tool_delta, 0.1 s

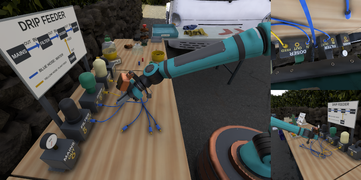R -97 443 443, -78 57 -24, 29 0 -96, 13. Camera 1308, -2 64 77, 100 4 0

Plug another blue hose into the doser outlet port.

R497452517520500513487
